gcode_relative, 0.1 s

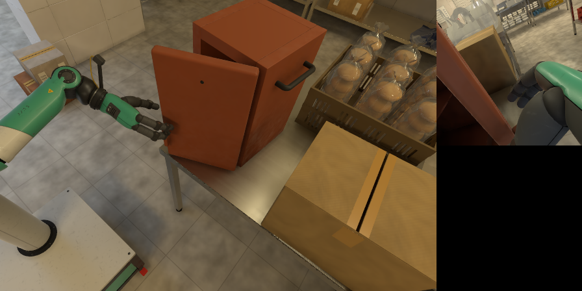R 187 536 227, 31 76 -57, 93 -38 0, 87, tips 21 5 153, 30 112 155, 6 112 155. Camera 631 211 820, -32 49 -81, 78 62 7

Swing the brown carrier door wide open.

G91 G1 X5.1 Y8.1 Z9.2 A0.2 B0.0 C-4.2 S90.3
